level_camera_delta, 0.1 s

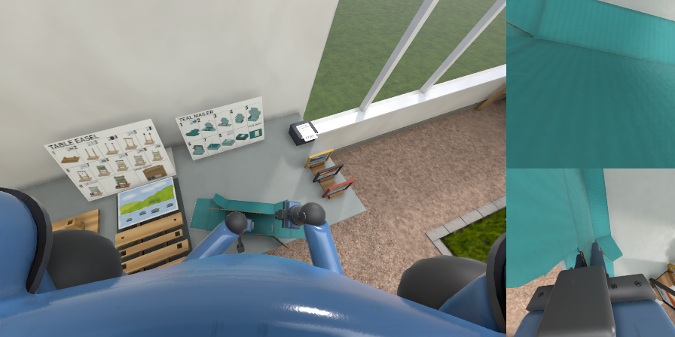R 108 778 234, -32 91 26, 10 -25 96, 9. L -51 870 218, 2 98 21, 100 0 -9, 80. Base. Camera 887, 0 86 51, 100 0 0

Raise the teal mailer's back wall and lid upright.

R500512499496499500491 L500510502500500500500 B500500500
